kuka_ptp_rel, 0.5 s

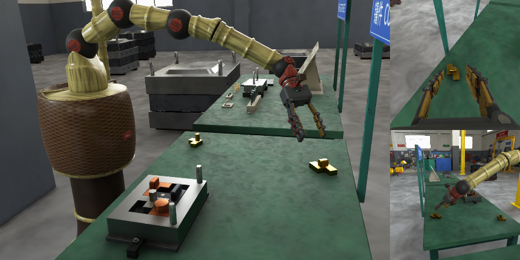R joints -11 60 32 27 -59 53 -81, 945 -11 111, 45 -61 -65, -80 -60 0, 62. Torso joints 287. Camera 1056 -1115 501, -41 85 -33, 91 41 -5

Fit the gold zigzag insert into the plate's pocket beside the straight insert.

PTP_REL {A1 0.01, A2 2.95, A3 -2.00, A4 -1.64, A5 0.48, A6 0.13, A7 -0.87}
